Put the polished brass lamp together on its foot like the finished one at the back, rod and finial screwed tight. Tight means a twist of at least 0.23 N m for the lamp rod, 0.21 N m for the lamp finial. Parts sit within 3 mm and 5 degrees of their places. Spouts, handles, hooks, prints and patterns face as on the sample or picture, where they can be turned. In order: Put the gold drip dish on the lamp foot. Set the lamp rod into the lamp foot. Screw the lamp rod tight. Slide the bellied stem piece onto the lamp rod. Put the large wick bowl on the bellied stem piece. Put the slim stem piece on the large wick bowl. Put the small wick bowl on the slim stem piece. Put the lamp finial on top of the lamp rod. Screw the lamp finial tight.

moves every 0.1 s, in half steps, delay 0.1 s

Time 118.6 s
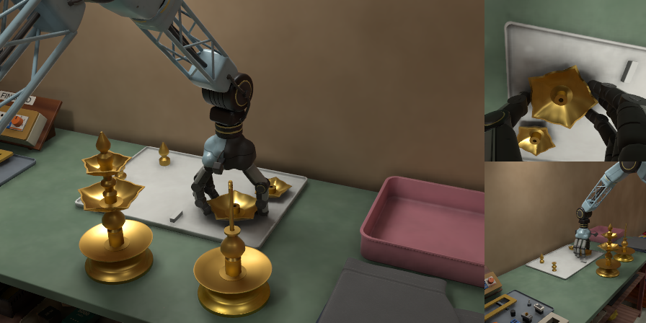C527 R491684555500600500404501529125t500425676i530549678m500574678r470550678e441537486

Rt500523500i500488499m500490501r500488499
Ri500487499
Rt500521501m500490502
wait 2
R500488500
R500476498
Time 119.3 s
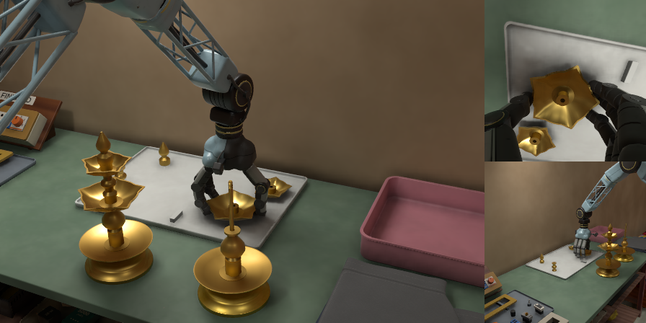C527 R491684555500600500404500529120t500430676i530550678m500573679r470550678e441537485

R501454492
R500434482
R501412466500498500500
R501402450e479430446
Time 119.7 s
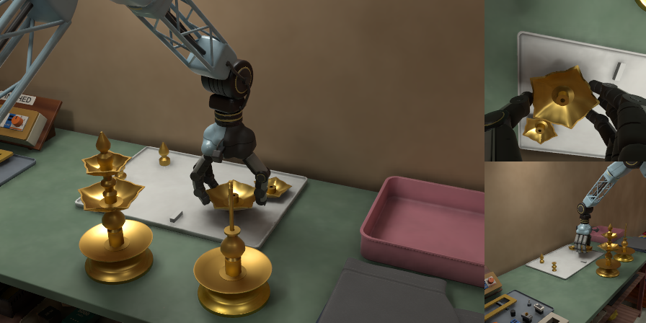C527 R491674552501600500404501529120t500430676i530550678m500573679r470550678e439532482

R502400440500498502500e476426439
R502402436500498502500
R502404432500496500500
R503406428
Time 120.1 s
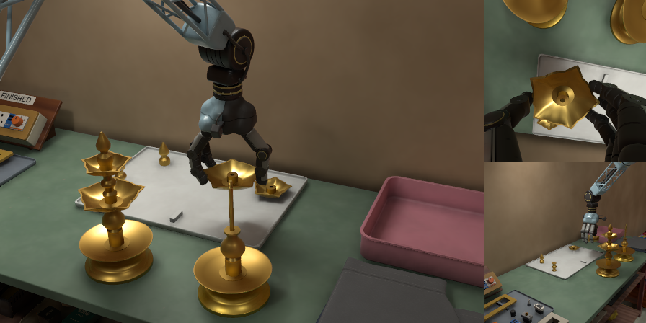C527 R491655540500600501404500528120t500430676i530550678m500573679r470550678e435517470

R503408426498498500500
R503410426498498502500
R502414420
R502418416498498500500
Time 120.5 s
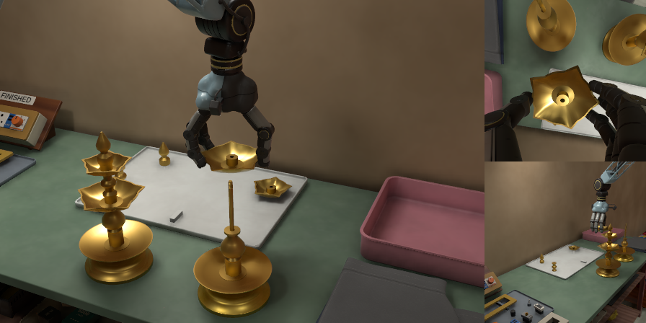C527 R492634523500600501403500526120t500430676i530550678m500573679r470550678e428501450

R503426410498496500500
R503434406
R504450396
R504468394498498500500
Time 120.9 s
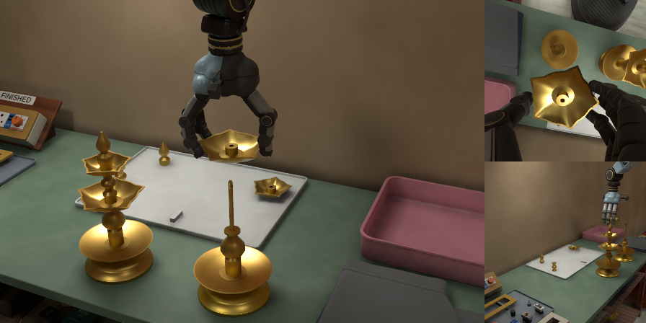C527 R492622507500600500403500524120t500430676i530550678m500573679r470550678e423494439

R503490404
R503504422498498502500
R501510444498498502500e489492485
R501508464
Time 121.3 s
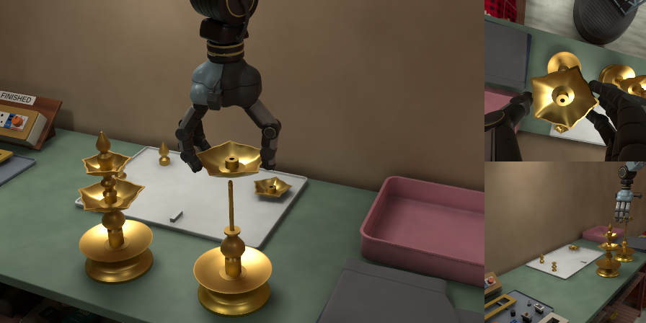C527 R493621489500600500403500523120t500430676i530550678m500573679r470550678e418489427

R498504484
hold
hold
hold
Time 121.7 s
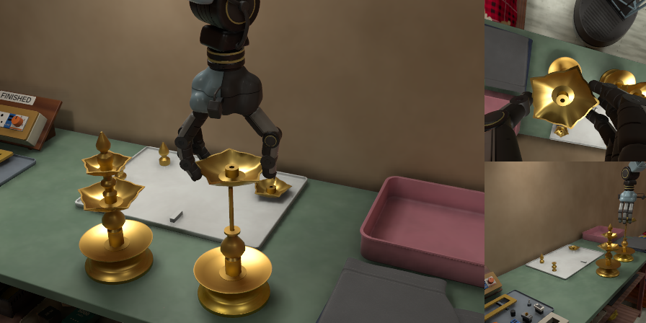C527 R493622485500600499402500522120t500430676i530550678m500573679r470550678e417488426

Rt500522501m500492501
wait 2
R498498500
R496502502502498500500
R494504501
R496508500
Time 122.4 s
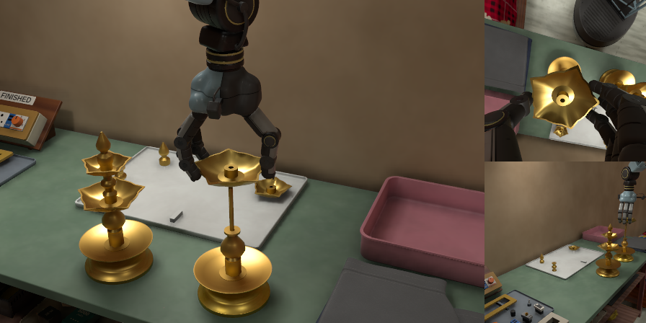C527 R492622485500600500402500521120t500430676i530550678m500573678r470550678e417488426

R500508500
R500510500
R500510500
R500510500
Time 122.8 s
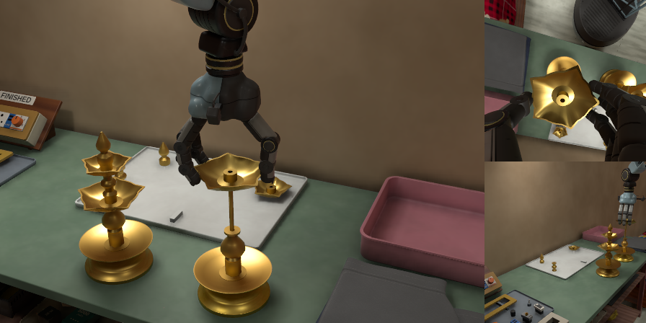C527 R492625486500600500402500521120t500430676i530550678m500573678r470550678e418489427

R500508500
R500508500
R500506498
hold
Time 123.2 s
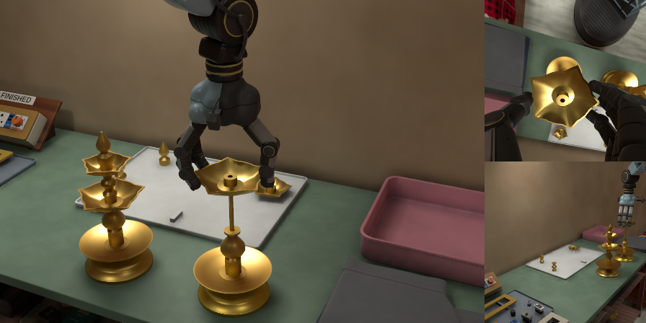C527 R492627486500600500402500521120t500430676i530550678m500573678r470550678e419489428

R500500500
hold
hold
hold
R500508500
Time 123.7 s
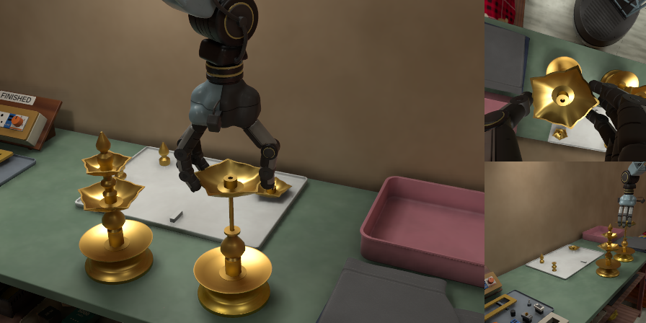C527 R492627486500600500402500521120t500430676i530550678m500573678r470550678e419489428

R500522500
R500540500
R500554500
R500562500
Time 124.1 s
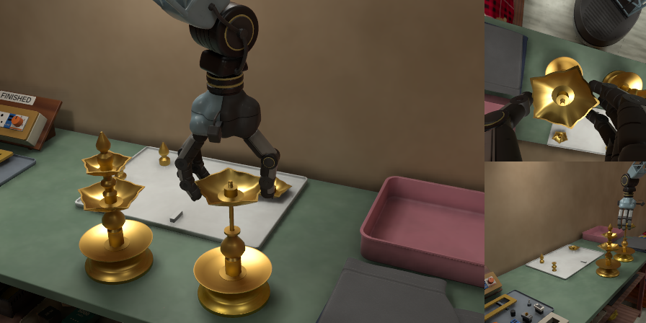C527 R492633485499600500402499521120t500430676i530550678m500573678r470550678e421490430

R500562500
R500556500
R500546500
R500530500
